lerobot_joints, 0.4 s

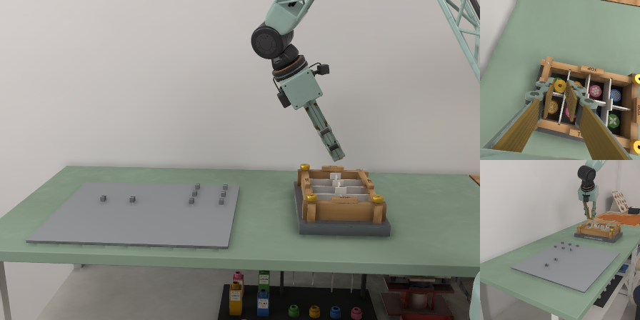R joints 9 29 111 -30 60 -31, 600 -243 151, -33 -39 -86, -68 73 -7, 25. Torso joints 22. Base. Camera -93 950 530, 62 -73 -29, -76 -65 0
{"j1.pos": 9.2, "j2.pos": 29.2, "j3.pos": 111.2, "j4.pos": -30.3, "j5.pos": 60.4, "j6.pos": -31.3, "grip.pos": 14, "t1.pos": 21.8, "forward.pos": 0.0, "left.pos": 0.0, "turn_left.pos": 0.0}

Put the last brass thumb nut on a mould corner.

{"j1.pos": 14.3, "j2.pos": 30.6, "j3.pos": 112.9, "j4.pos": -36.5, "j5.pos": 57.9, "j6.pos": -39.4, "grip.pos": 0, "t1.pos": 21.8, "forward.pos": 0.0, "left.pos": 0.0, "turn_left.pos": 0.0}
